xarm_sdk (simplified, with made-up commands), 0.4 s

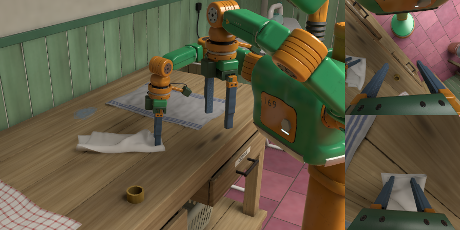R 307 -337 864, 6 -1 -100, 32 95 1, 45. L 277 -28 1063, 0 0 -100, 0 100 0, 80. Camera 718 715 1451, -37 -83 -41, -92 40 0
right.set_servo_cartesian([306.5, -337.0, 864.3, 179.5, 3.5, 161.5])
right.set_gripper_position(479)
left.set_servo_cartesian([277.0, -28.0, 1063.4, 179.9, -0.1, -179.9])
left.set_gripper_position(850)

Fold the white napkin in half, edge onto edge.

right.set_servo_cartesian([308.6, -303.0, 862.8, 179.4, 3.1, 150.5])
left.set_servo_cartesian([277.6, -28.4, 1063.2, 180.0, -0.1, -179.9])
